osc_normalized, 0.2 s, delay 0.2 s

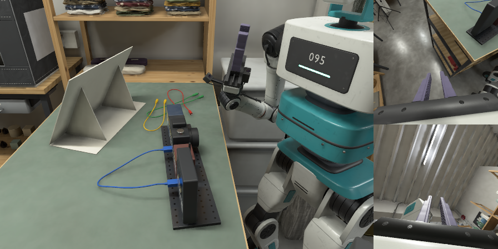R 285 -131 406, 16 36 92, 62 69 -37, 26. L 541 382 107, 36 -35 -87, -70 -71 0, 29. Base. Camera 732 457 549, -37 -78 -51, -90 43 1

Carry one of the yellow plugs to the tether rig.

[-0.004, -0.003, 0.001, 0.000, 0.000, 0.000, 0.60, 0.002, -0.005, 0.000, 0.000, 0.000, 0.000, 0.55, 0.000, 0.000, -0.078]
